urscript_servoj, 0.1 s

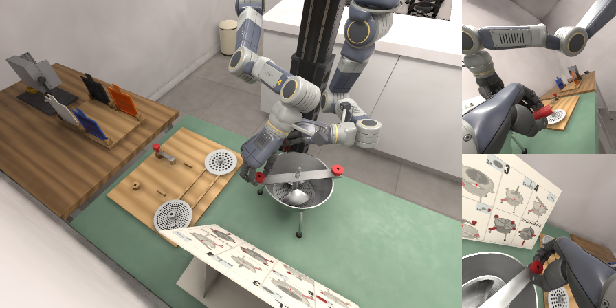R joints -35 75 -40 34 4 -92 73, 587 167 174, 0 0 -100, 93 -36 0, 22, tips 14 28 125, 24 65 126, 6 65 125, -10 42 57, -22 42 52. L joints 78 -3 -44 108 84 -97 -60, 388 137 143, 22 -71 -66, -51 49 -70, 17, tips 16 -31 124, 21 -63 125, 4 -63 125, -12 -62 122, -27 -61 109. Torso joints 654. Base. Camera 916 357 710, -49 -43 -76, -60 80 -5
servoj([-0.6047, 1.3169, -0.7068, 0.5983, 0.0673, -1.6053, 1.2807]) # right
rq_move(197) # right
set_thumb([0.014, 0.028, 0.125]) # right
set_index([0.024, 0.065, 0.126]) # right
set_middle([0.006, 0.065, 0.125]) # right
set_ring([-0.010, 0.042, 0.057]) # right
set_little([-0.022, 0.042, 0.052]) # right
servoj([1.3691, -0.0466, -0.7764, 1.8859, 1.4582, -1.6847, -1.0393]) # left
rq_move(209) # left
set_thumb([0.016, -0.031, 0.124]) # left
set_index([0.021, -0.063, 0.125]) # left
set_middle([0.004, -0.063, 0.125]) # left
set_ring([-0.012, -0.062, 0.122]) # left
set_little([-0.027, -0.061, 0.109]) # left
set_torso([0.654])
set_base([0.000, 0.000, 0.0000])

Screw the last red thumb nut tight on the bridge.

servoj([-0.5837, 1.3006, -0.7089, 0.6412, 0.0774, -1.5943, 1.2336]) # right
rq_move(237) # right
set_thumb([0.016, 0.036, 0.123]) # right
set_index([0.023, 0.060, 0.124]) # right
set_middle([0.006, 0.061, 0.124]) # right
set_ring([-0.011, 0.042, 0.056]) # right
set_little([-0.021, 0.041, 0.052]) # right
servoj([1.3700, -0.0508, -0.7751, 1.8865, 1.4554, -1.6843, -1.0393]) # left
rq_move(249) # left
set_thumb([0.016, -0.042, 0.121]) # left
set_index([0.020, -0.056, 0.123]) # left
set_middle([0.004, -0.060, 0.124]) # left
set_ring([-0.012, -0.059, 0.121]) # left
set_little([-0.027, -0.059, 0.108]) # left
